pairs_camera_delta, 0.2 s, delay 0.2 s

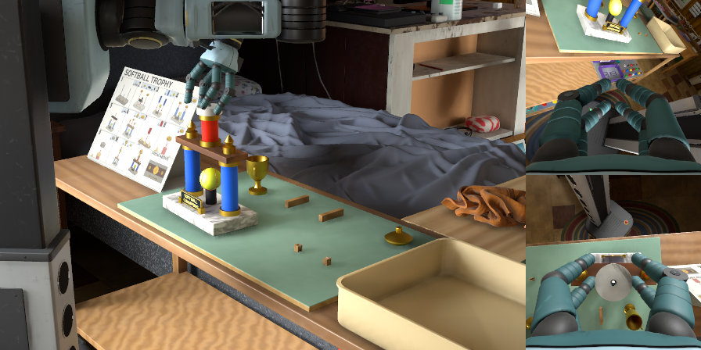R -128 -155 1675, -37 93 2, -58 -25 77, 48, tips 19 -32 131, 19 32 131, -19 33 131, -19 -33 131. L -483 -2 1687, 86 51 3, 15 -20 -97, 5, tips 19 11 131, 19 -10 131, -19 -12 131, -19 11 131. Base. Camera 654, 0 -95 -31

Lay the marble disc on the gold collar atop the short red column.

R: position x=+0 y=+0 z=+0 grip=+6 thumb thumb_x=+0 thumb_y=-5 thumb_z=+0 index index_x=+0 index_y=+5 index_z=+0 middle middle_x=+0 middle_y=-8 middle_z=-1 ring ring_x=+0 ring_y=+10 ring_z=-1 | L: position x=+0 y=+0 z=+0 grip=+1 thumb thumb_x=+0 thumb_y=+0 thumb_z=+0 index index_x=+0 index_y=+0 index_z=+0 middle middle_x=+0 middle_y=+0 middle_z=+0 ring ring_x=+0 ring_y=+0 ring_z=+0 | base forward=+0 left=+0 turn_left=+0.0
